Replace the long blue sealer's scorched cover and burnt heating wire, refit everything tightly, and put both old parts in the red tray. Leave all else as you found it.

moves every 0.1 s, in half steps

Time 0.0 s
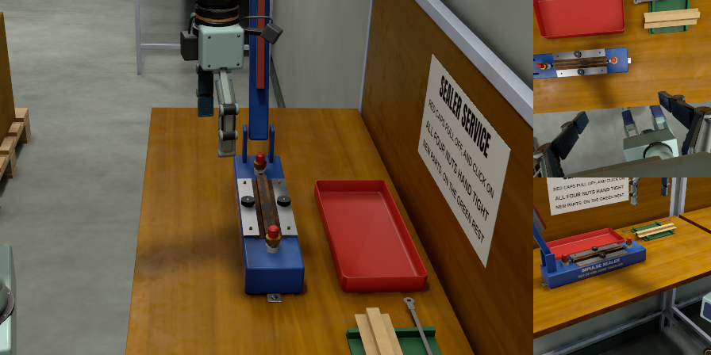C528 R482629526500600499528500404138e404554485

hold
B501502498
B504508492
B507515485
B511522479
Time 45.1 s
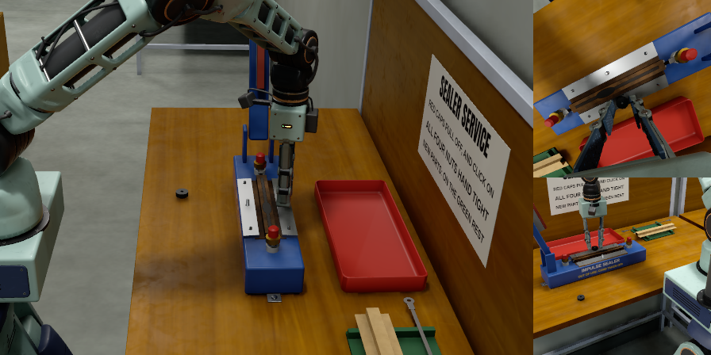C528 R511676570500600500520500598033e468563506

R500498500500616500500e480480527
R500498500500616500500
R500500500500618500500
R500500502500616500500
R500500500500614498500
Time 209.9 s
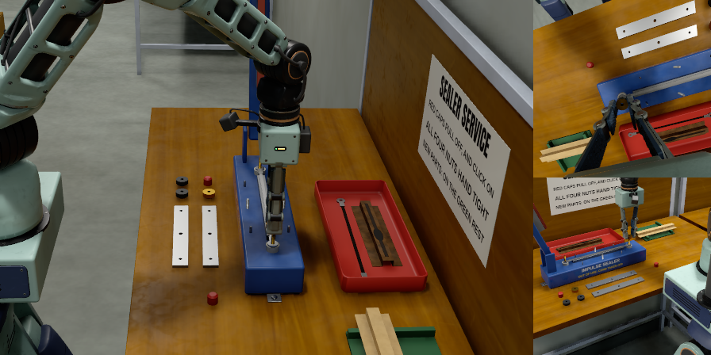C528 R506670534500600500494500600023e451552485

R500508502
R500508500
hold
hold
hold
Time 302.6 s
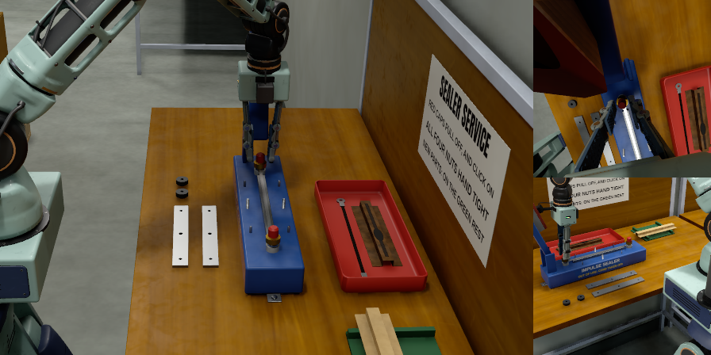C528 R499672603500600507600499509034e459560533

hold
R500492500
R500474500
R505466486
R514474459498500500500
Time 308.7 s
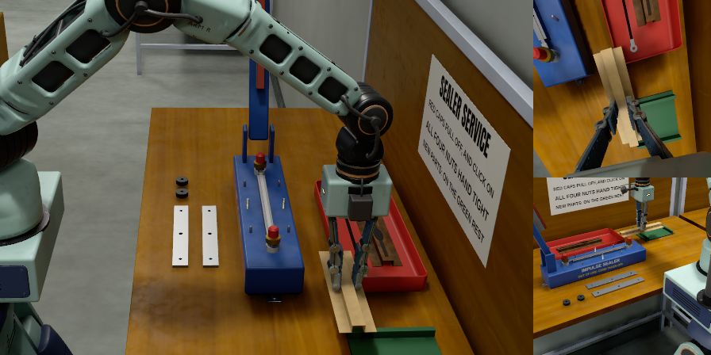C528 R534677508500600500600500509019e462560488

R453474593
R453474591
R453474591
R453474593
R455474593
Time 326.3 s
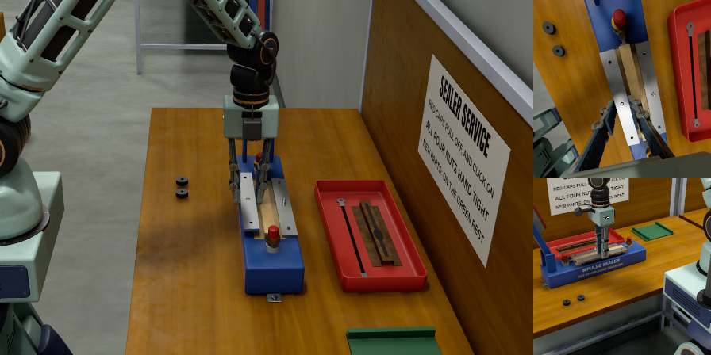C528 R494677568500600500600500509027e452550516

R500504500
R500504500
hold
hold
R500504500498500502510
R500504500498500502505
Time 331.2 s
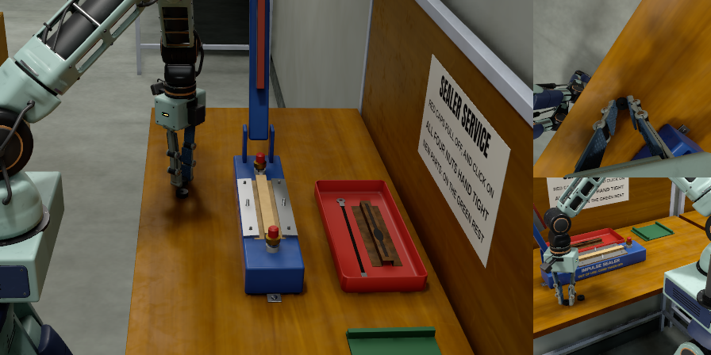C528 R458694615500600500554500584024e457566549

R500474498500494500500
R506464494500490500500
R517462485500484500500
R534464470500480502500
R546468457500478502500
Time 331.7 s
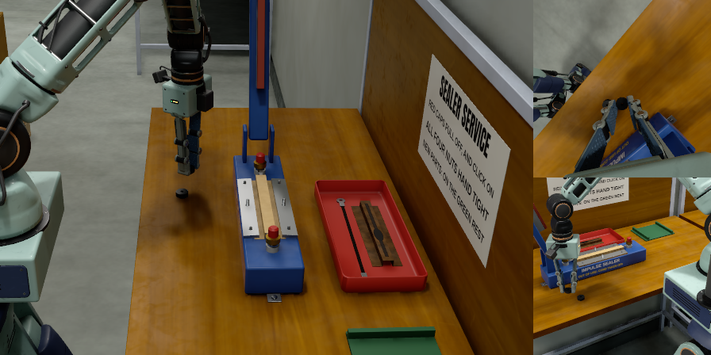C528 R464684611500600501542499591024e457562541

R557472449498474500500e523492441
R567472442498472500500e522494437
R573472438498470500500
R571470438500470500500
R569470438500472500500
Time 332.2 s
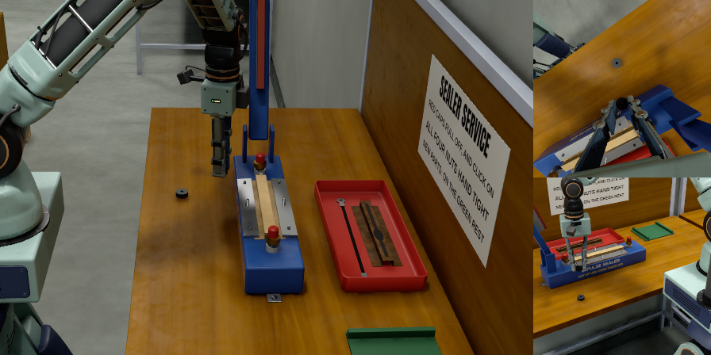C528 R482676595500600500516500599024e462559524

R565472442500474500500
R561474446498474500500
R557476451498476500500
R555478453500478500500
R552480455500480500500
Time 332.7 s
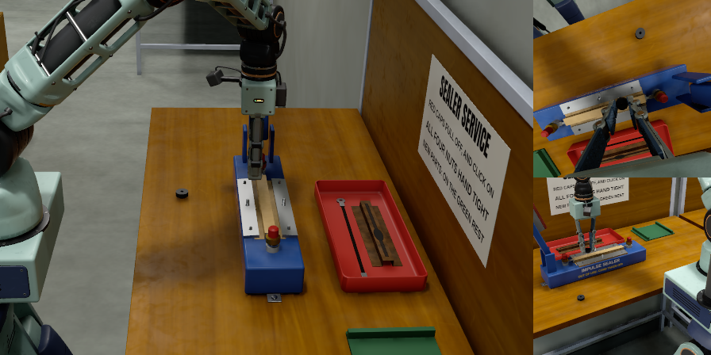C528 R498669581499600501493499600024e464559511

R546482459500480498500
R542482462498482498500
R538488466498484500500
R536494470500482500500
R529506476500482500500
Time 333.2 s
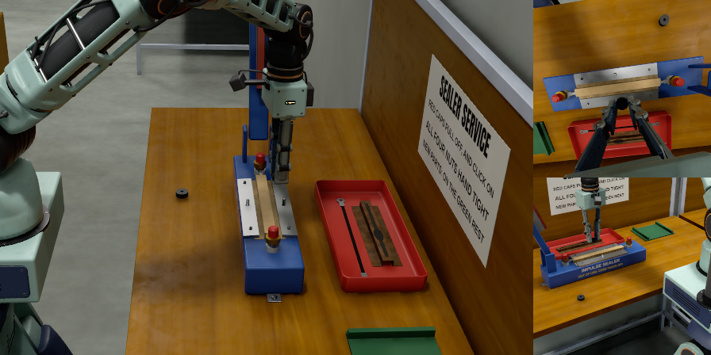C528 R509666571500600500476500597024e466561503

R519518483500486500500
R510526491500490500500
R502528498500492498500
R498524500
R500518500500498500500
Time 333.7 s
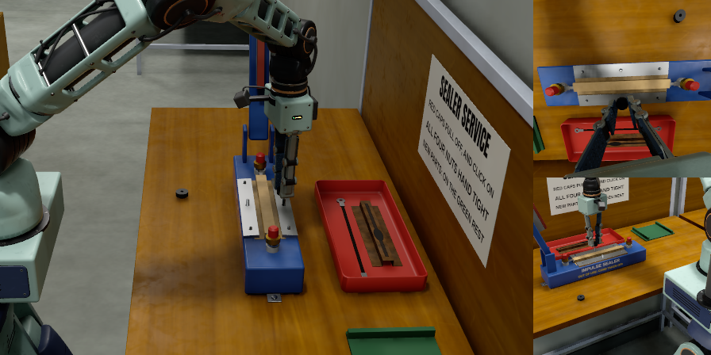C528 R511672570500600500468500595024e469564502

R500508500
R500502500
hold
R500500500
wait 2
R502502502
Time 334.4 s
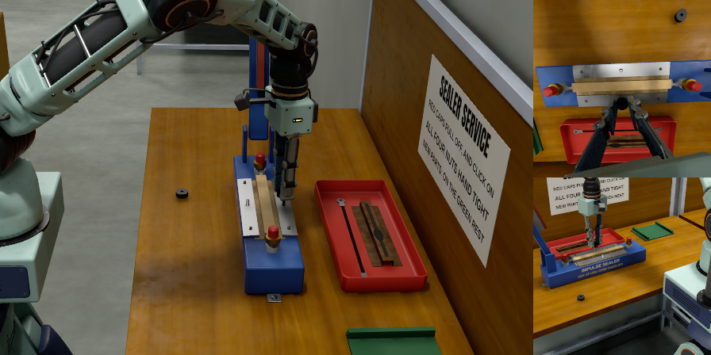C528 R511673570500600500468500595024e469565502

R502504502
R502506500
R500508500
R500508500
hold
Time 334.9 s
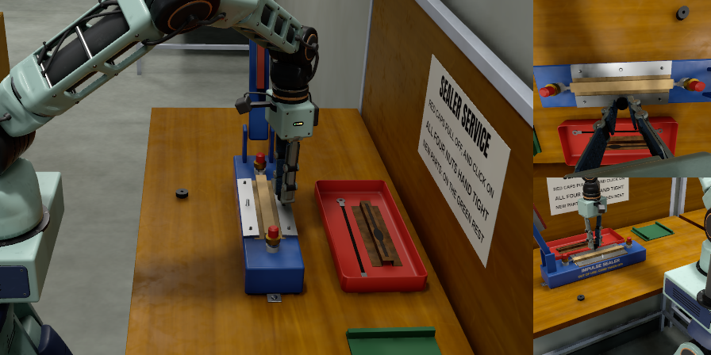C528 R511675570500600500468500595024e470566502

hold
hold
R500504500
R500508500500504500500
R500508500500518500500
R500504500500540500500e496496506
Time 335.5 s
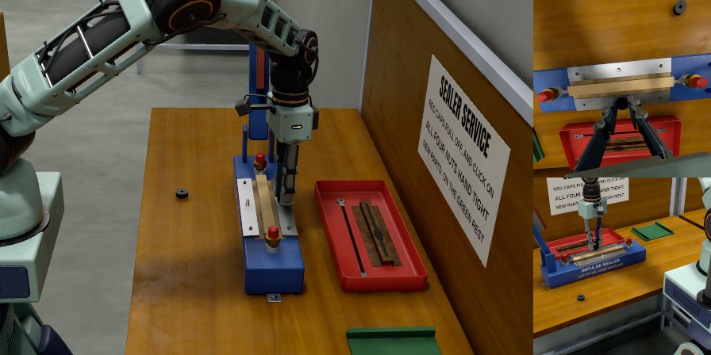C528 R511676570500600500478500598024e470566503

R500500500500574500500
R500500500500602500500
R500500500500612500500
R500500500500618500500
R500500500500616498500
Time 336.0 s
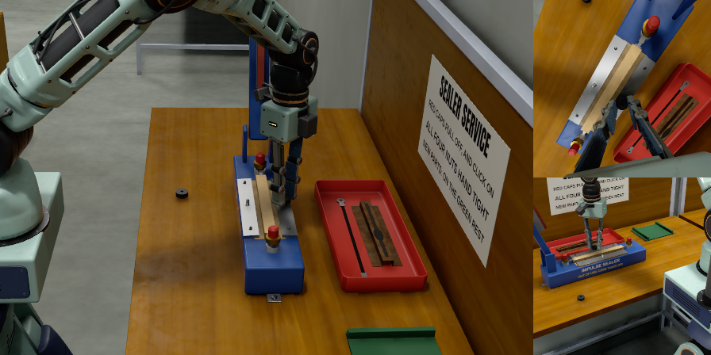C528 R511676570500600500569500573024e466561510

R500500500500616498500
R500500500500616498500
R502500498502618500500
R502500498502616498500
R502500500500618498500
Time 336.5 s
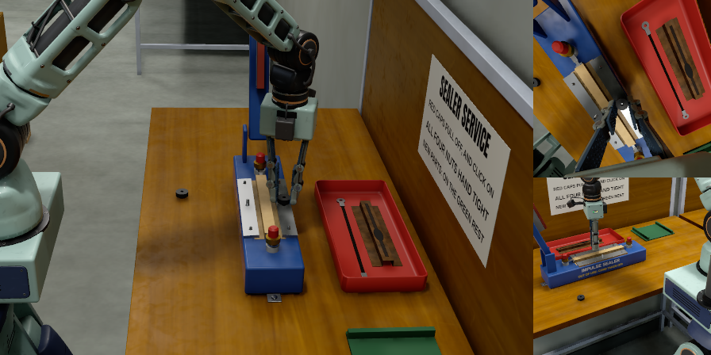C528 R511677570500600500596500472024e460556518

R502500500500618498500e484490527
R502500500500616498500
R502498500500616498500
R502498500500618498500
R502498498500618498500
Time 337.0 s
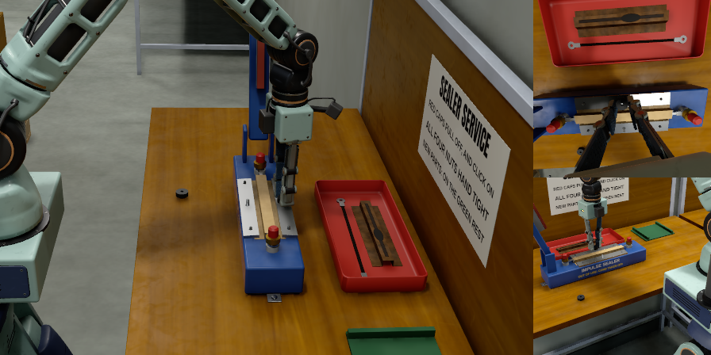C528 R511677570500600500518500402024e455554526

R502498498500616498500
R502498498502616500500
R502498498502618500500
R502498498500616498500
R502498498500616498500
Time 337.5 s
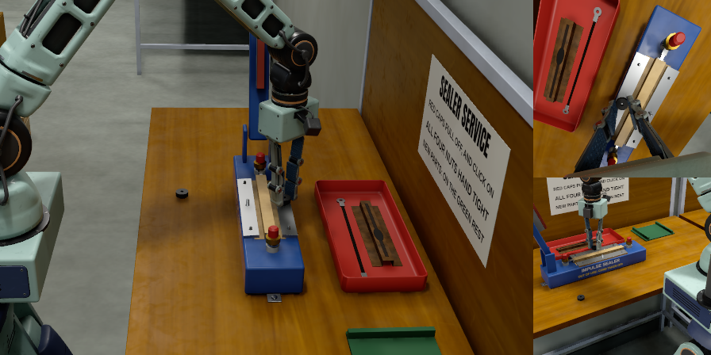C528 R511677570500600500421500439023e451553534

R502498498500616500500
R500498500500616500500
R500498500500616500500
R502498500500616500500
R502498500500616500500
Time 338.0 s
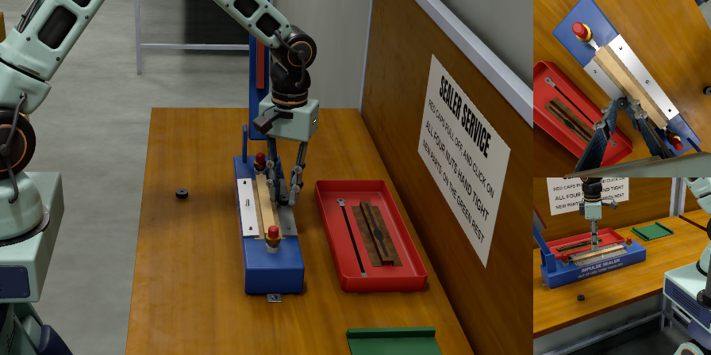C528 R511677569500600500410500544023e446554542

R502500500500608500500
R502498500500566500500
R502498500500524498500
hold
hold
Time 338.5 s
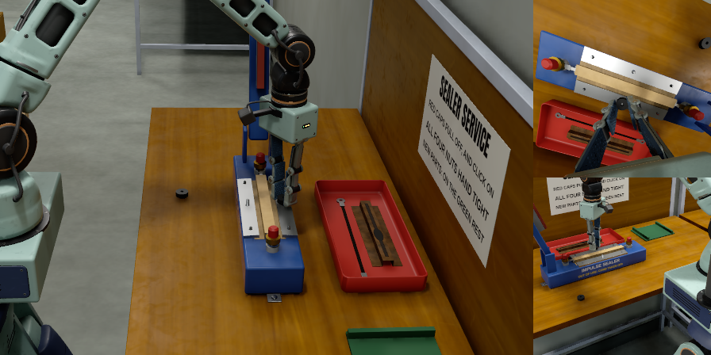C528 R511677569500600500436500576023e444555547

R502498500500480500510
R502498500500456500500
R500498500500424500500
R498502500498396500500e516494467
R498502498498384500500
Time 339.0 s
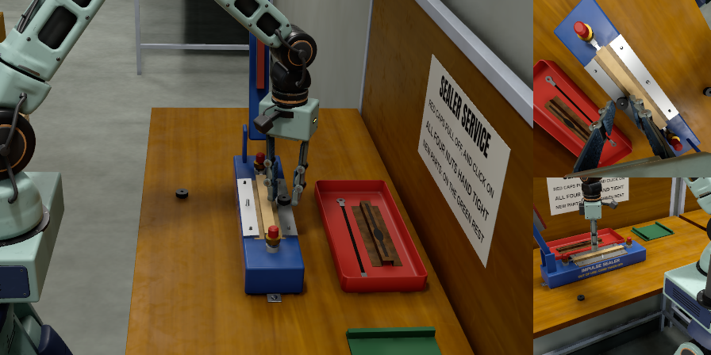C528 R511677569500600500403500522033e447554542

R500500500500386500500
R500498500500384500500
R500500500500382500500
R500500500500382500500
R500500500500384500500
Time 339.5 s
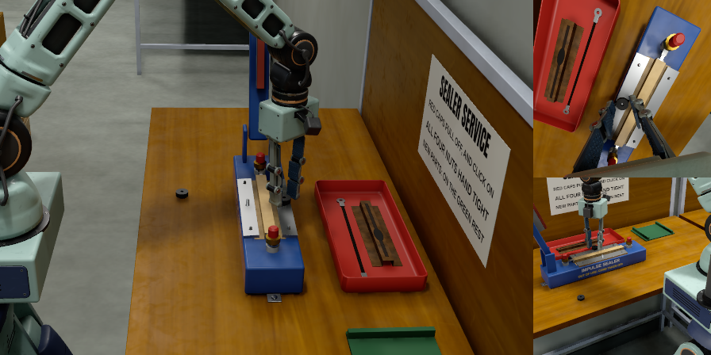C528 R511677569500600500436500423033e451553534

R500500500500382500500
R500500500498382500500
R500500500498384500500
R500500500500384500500
R500500498500384500500
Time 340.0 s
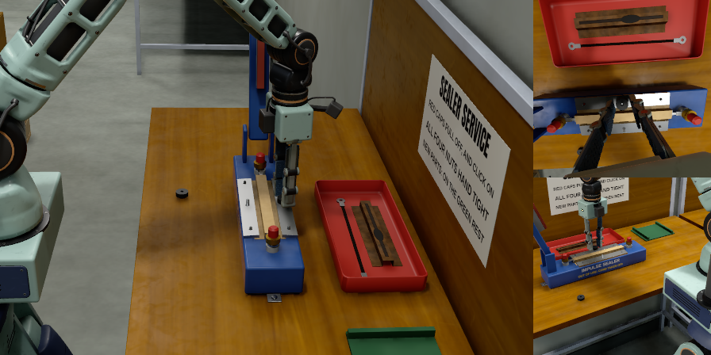C528 R511676569500600500539500408033e455554526

R500500500498382500500
R500500500498382500500e524510467
R500502500500386502500
R500500500500384502500
R500500500500384500500
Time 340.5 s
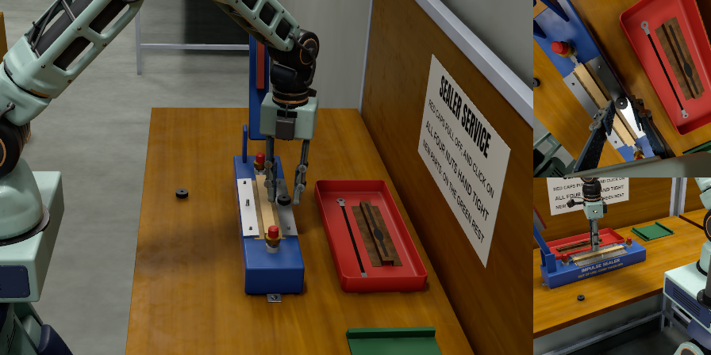C528 R511676570500600500600500494033e461556518

R500500500500382500500
R500500500500382500500
R500500500500384500500
R500500500500386500500
R500502500498382500500
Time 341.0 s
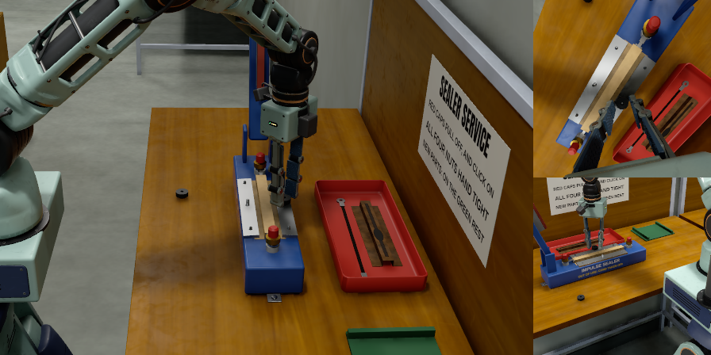C528 R511676570500600500551500586033e466561509

R500502500498384500500
R498500502500384500500e524528465
R500500500500392500500
R500502498500432500500
R500502500500476502500
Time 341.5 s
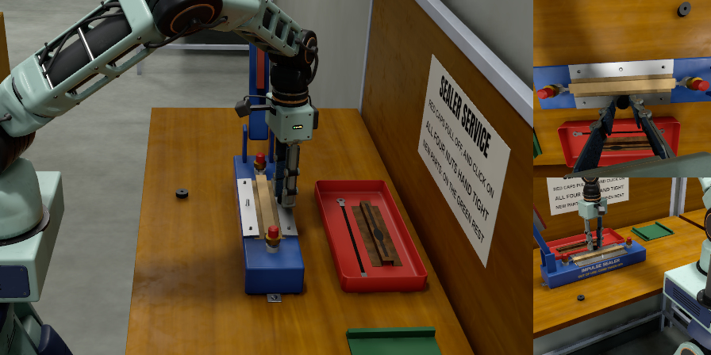C528 R511676570500600500468500595033e471567502

hold
hold
R500500500500520498467
R500500502500544498500
R498498502500574500500
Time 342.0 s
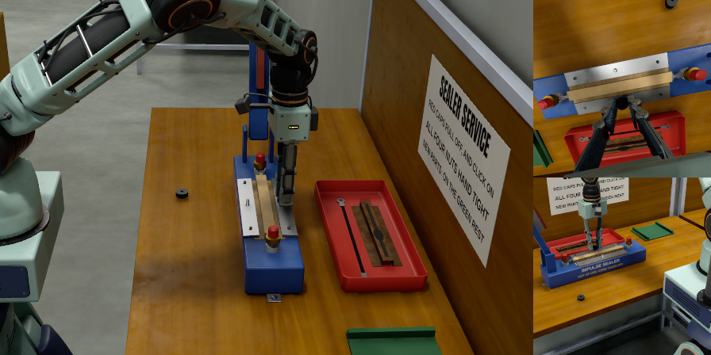C528 R511676570500600500491500600025e470566503

R500500498500600500500
R500500498500614500500
R500500500500618500500
R500500500500618500500
R500500500500616498500
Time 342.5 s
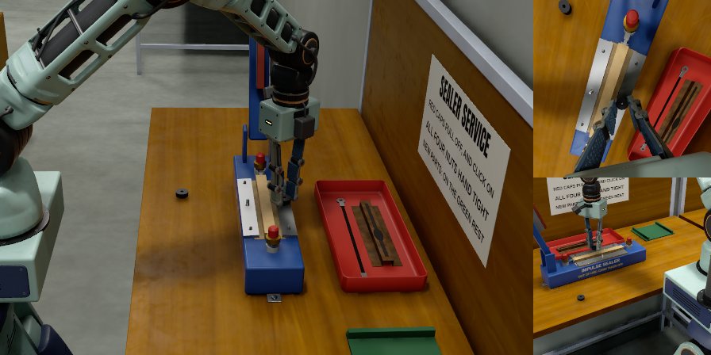C528 R511677570500600500583500556024e465560511

R500500500500616498500
R500500500500618498500
R500500500502616498500
R500500500502616498500
R500500500500618498500
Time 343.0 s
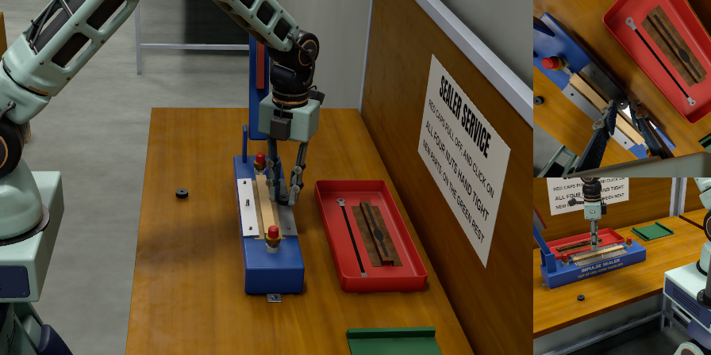C528 R511677570500600501588501452024e459556520

R502500500500618500500e484492527
R502500500500616500500
R502500500500616498500
R502500500500618500500
R502500500500616500500
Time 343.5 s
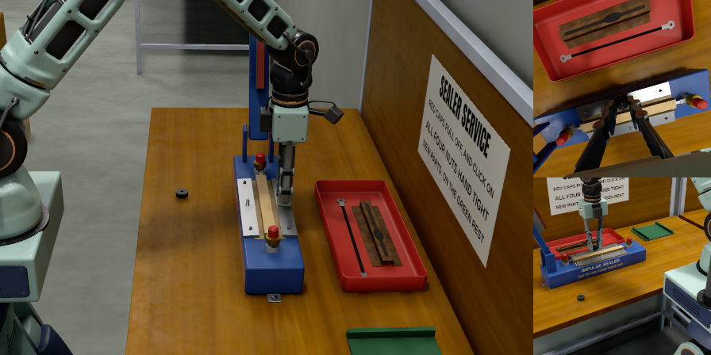C528 R511677570500600500496500400024e455554528

R502500500500616500500
R502500498500618500500
R502500498500616500500
R500500498500616500500
R500500498500616500500
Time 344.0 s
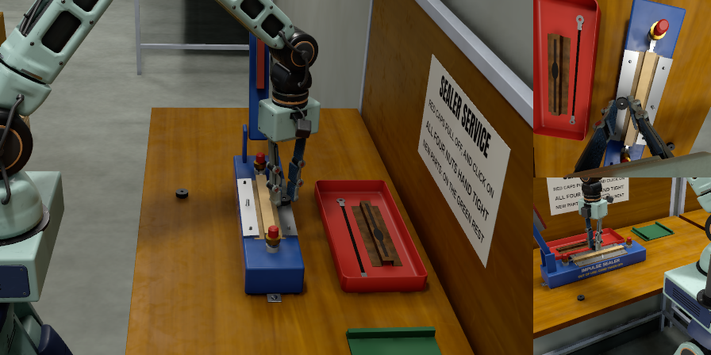C528 R511677570499600500409500458024e450553536

R500500498500618500500
R500500498500618500500e485502523
R500500498500616500500
R500500498500616500500
R500500498500610500500
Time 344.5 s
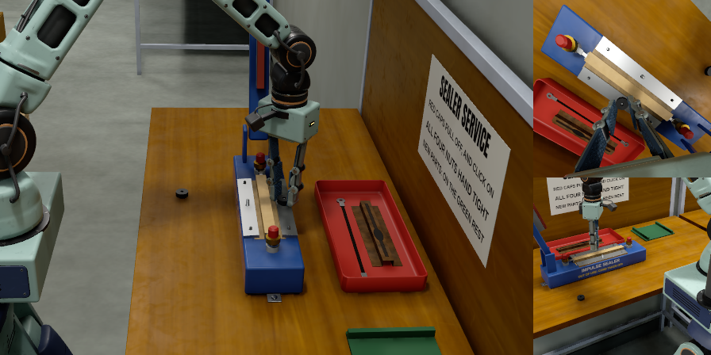C528 R511677569500600501421500562024e446554543

R500498498500568500500
hold
hold
hold
R500498500500480500510
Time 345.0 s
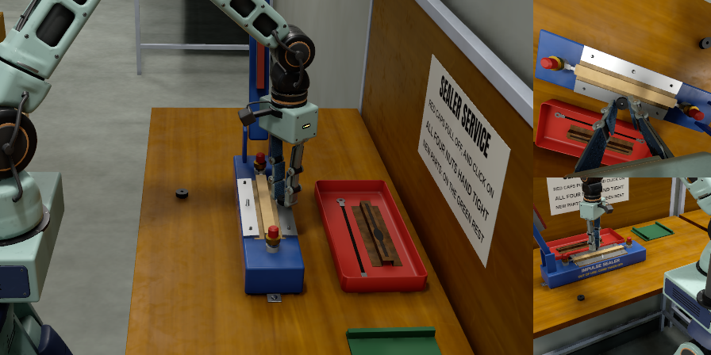C528 R511677569500600500434500575024e444554546

R500498500500456500508
R500498500498426500500
R500500500498398500500
R500500500500384500500
R500500500500384500500
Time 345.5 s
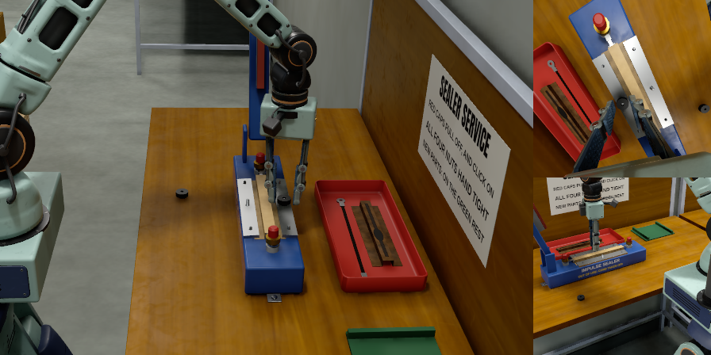C528 R511677569500600500400500501033e447553540

R500500500498382500500
R500500502498384500500
R500500500500384500500
R500500500500384500500
R500500500500382500500
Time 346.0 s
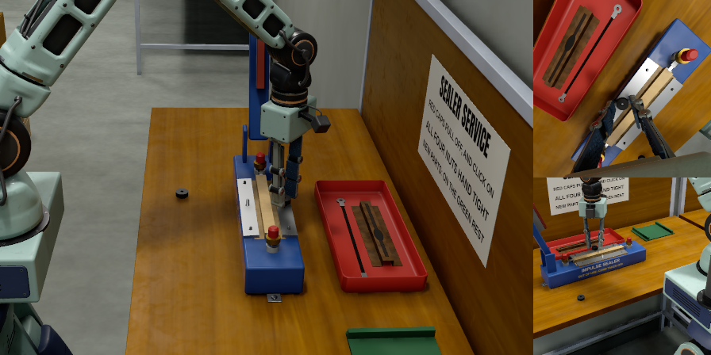C528 R511677570501600500454500411033e451553533

R498500500498384502500e522504465
R500500498498384500500
R502500500500384500500
R500500500500382500500
R500500500500382500500
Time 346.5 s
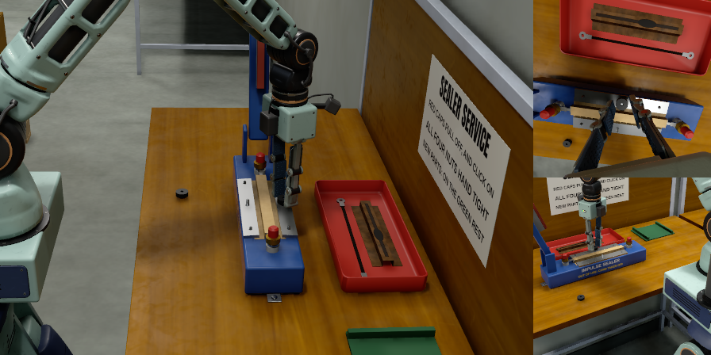C528 R511677570501600500559500419033e456554524

R498500500498384502500
R500500500498386500500
R502500500500382500500
R500502500500382500500
R500502500500386500500
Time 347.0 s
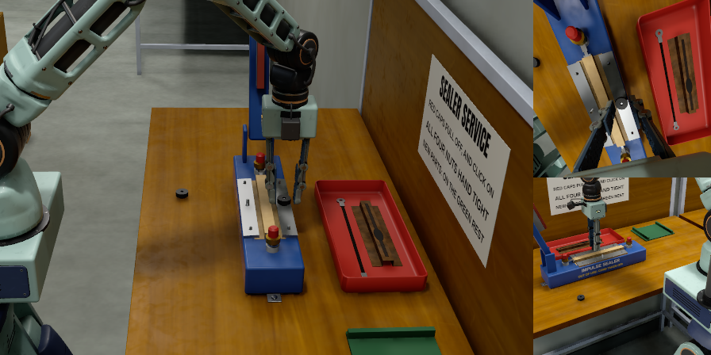C528 R511677570500600500599500516033e461557516

R498500500498384500500
R500500500498382500500
R500500500500384502500e526524462
R500500500500384502500
R500500500500384500500
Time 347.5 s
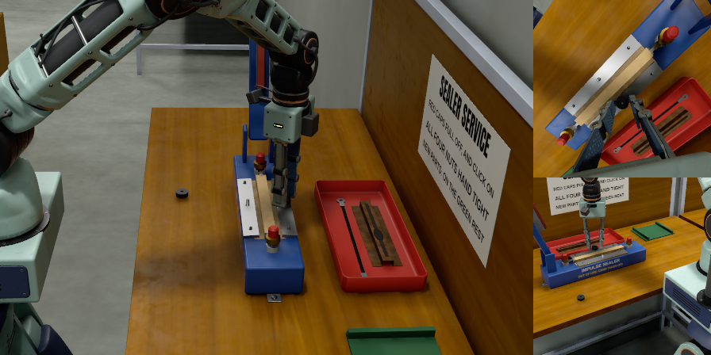C528 R511676570500600500531500595033e467562507

R500500502500382500500
R500502500500390500500
R500502498500434500500
R500500500500478500500
hold
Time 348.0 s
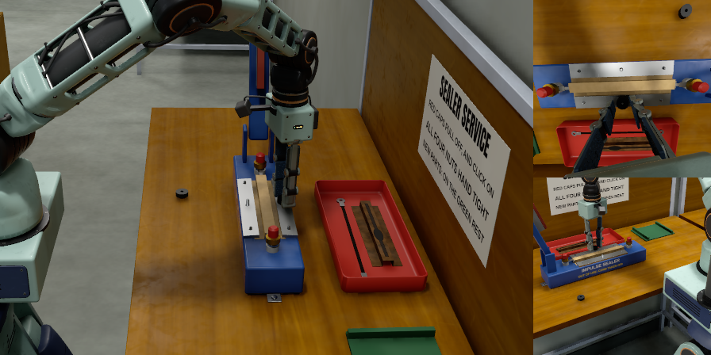C528 R511676570500600500468500595033e471567502

hold
R500500500500520500467
R500500500500544500500
R500500500500574500500
R500500498500602500500
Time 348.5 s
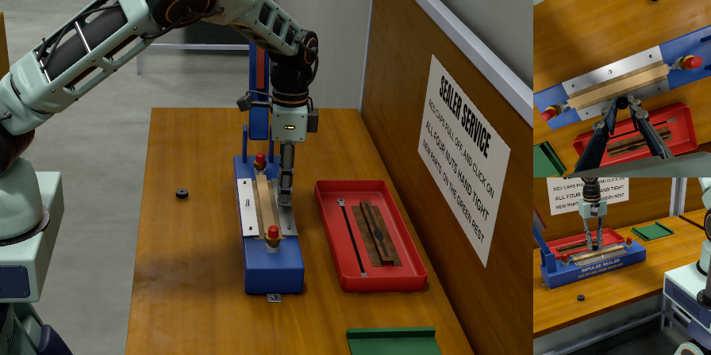C528 R511676570500600500510500600025e469564505

R500500500500614500500e481480525
R500500500500616500500
R500500500500618500500
R500500500500616498500
R500500500500618498500
